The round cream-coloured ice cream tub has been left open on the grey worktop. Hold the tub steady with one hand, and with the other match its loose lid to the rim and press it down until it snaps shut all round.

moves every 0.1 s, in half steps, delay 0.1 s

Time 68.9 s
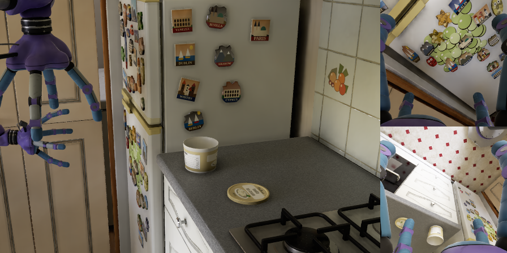C518 R422571491500600500487500599195t500390679i609500679m500609679r391500679 L375655681599507512513493401196t500610679i610500679m500390679r390500679

hold
R510502506504494500500 L504498495501502498500
R527506518513486501500 L512494486502506496500
R552510532523476503500 L521488474505510493500
R573512545533466503500 L529484466506514491500
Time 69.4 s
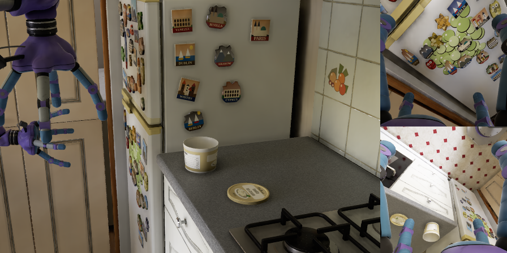C518 R426572493499600506480494598195t500390679i609500679m500609679r391500679 L376654679599505510510494401196t500610679i610500679m500390679r390500679

R586512554542462498500 L534482460506516490500
R590512556546464493500 L537478457507518488500
R588514553548468487500 L535480456508518486500
R582514553550470484500 L534480460508518486500
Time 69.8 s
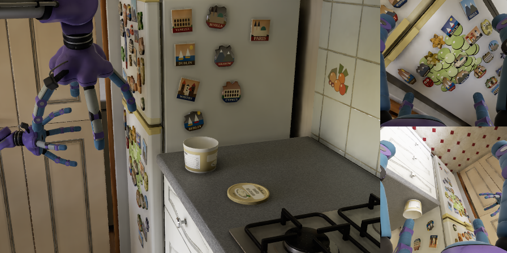C518 R443575505495594534455468583195t500390679i609500679m500609679r391500679 L384650670600497498498499400196t500610679i610500679m500390679r390500679

R576518548550472479500 L534480458509518489500
R570520546550476477500 L534478458509518489500
R561522542551480475500 L534480458507518488500
R553522541550484473500 L534480458507518488500
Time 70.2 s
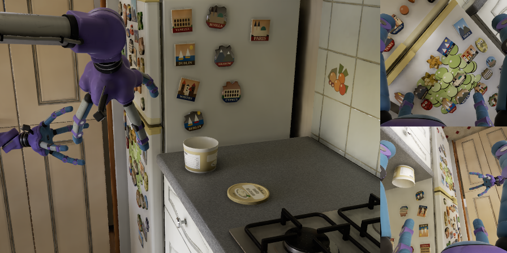C518 R459578516497577564434450557195t500390679i609500679m500609679r391500679 L391645660598488485486506401196t500610679i610500679m500390679r390500679

R543518537551488469500 L534478458508516486500
R536514534551492469500 L534480458508516486500
R532510528547498469500 L534482460507516488500
R528508522540502471500 L529482466506514490500
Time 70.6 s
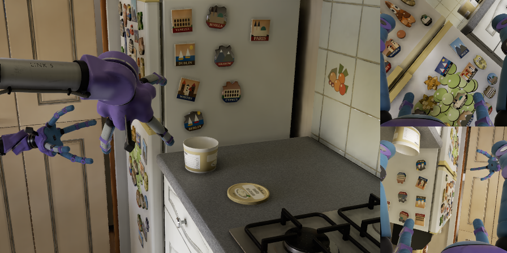C518 R467581524504550587419450532195t500390679i609500679m500609679r391500679 L398640651594479473476514404196t500610679i610500679m500390679r390500679

R523506518537504474500 L524484469506512491500
R523508513531508476500 L522486472505510493500
R523512513527510476500 L521488474505510493500
R520512510526512478500 L519488473505510493500
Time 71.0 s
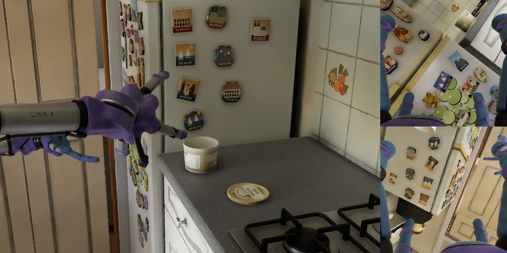C518 R472581528514526595412460524195t500390679i609500679m500609679r391500679 L403637644590474465469519407196t500610679i610500679m500390679r390500679

R520516508524514477500 L521488474506510491500
R520522508522520477500 L522486472506510491500
R520526508521524474500 L524484469506510491500
R520530510519526475500 L524484469506512491500
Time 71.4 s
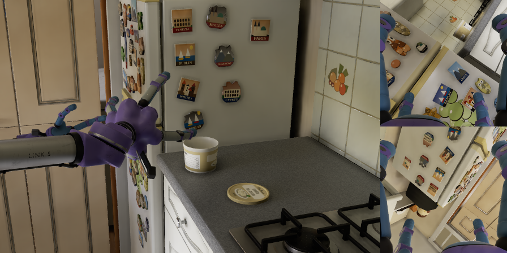C518 R477584530528506596408472528195t500390679i609500679m500609679r391500679 L408634638585470457464525410196t500610679i610500679m500390679r390500679

R518532514516528476500 L525484469506512491500
R518532520512530477500 L525484469506512491500
R515530526506532479500 L524484467506512490500
R514528529504534480500 L527484466506512490500
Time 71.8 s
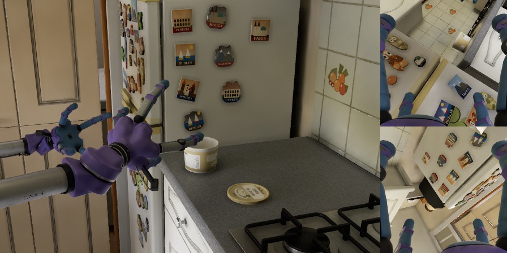C518 R482590533546490588412484545195t500390679i609500679m500609679r391500679 L413631631579467449458531415196t500610679i610500679m500390679r390500679

R515522532500536483500 L528482464508512490500
R519516534497538486500 L528480464508512490500
R521506534494540487500 L528482464507512492500
R526500537489542489500 L528480464508512490500
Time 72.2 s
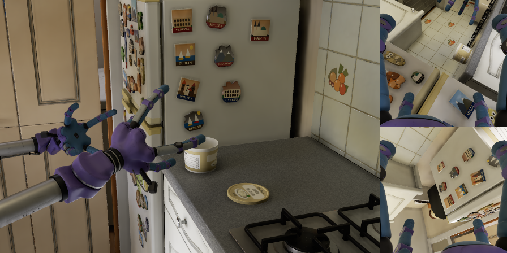C518 R486594539566483573426495567195t500390679i609500679m500609679r391500679 L418627623572463441454539420196t500610679i610500679m500390679r390500679

R529494535486544492500 L528480462508512490500
R535490536481544499500 L528480462506514490500
R540486534476542505500 L529480460508514490500
R542490541468536515500 L532478459508512490500
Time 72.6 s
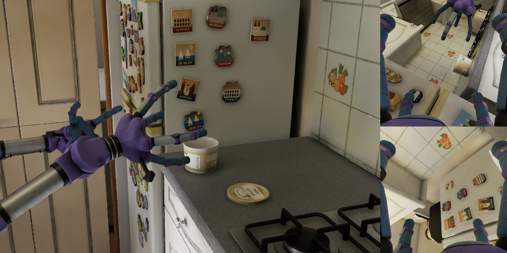C518 R494593545585487551450507586195t500390679i609500679m500609679r391500679 L424622614563461432450546427196t500610679i610500679m500390679r390500679

R540498551461528523500 L534478458508512490500
R532506565456516529500 L534478458508514490500
R526510573454504533500 L536476459507514492500
R524508574455496536500 L534474458507512492500
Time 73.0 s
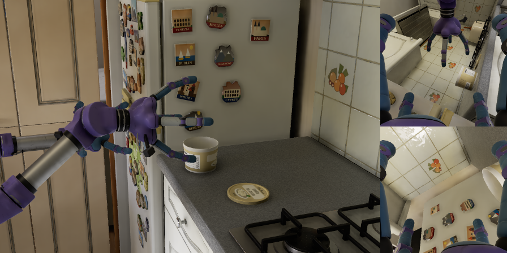C518 R501594557592515536462527588195t500390679i609500679m500609679r391500679 L431618605553461425447554435196t500610679i610500679m500390679r390500679

R526504569456492538500 L536476459509510495500
R525502562456488538500 L536476459509510495500
R523500555458484539500 L536474459507510494500
R522502548459482537500 L536474459506508496500
